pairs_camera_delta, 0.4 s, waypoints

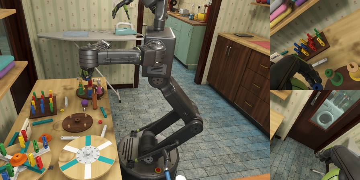R -105 -555 1464, -5 87 48, -100 -8 3, 96, tips 15 -12 123, 21 106 124, 4 106 125, -13 107 122, -28 104 102. L -293 -74 1186, -6 87 49, 87 -19 45, 13, tips 15 -32 124, 24 -59 126, 6 -62 125, -10 -43 57, -22 -42 51. Base. Camera 1437, 5 -87 -49

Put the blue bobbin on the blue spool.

R: position x=+0 y=+0 z=-1 rotation rx=+0.1 ry=+0.0 rz=+0.0 | L: position x=+15 y=+27 z=-5 rotation rx=-0.1 ry=-0.4 rz=-0.2 grip=-13 thumb thumb_x=+1 thumb_y=-7 thumb_z=-2 index index_x=+0 index_y=+3 index_z=-1 middle middle_x=+0 middle_y=+3 middle_z=-1 ring ring_x=+0 ring_y=+1 ring_z=+2 little little_x=+1 little_y=+1 little_z=+2 | base forward=+0 left=+0 turn_left=+0.0
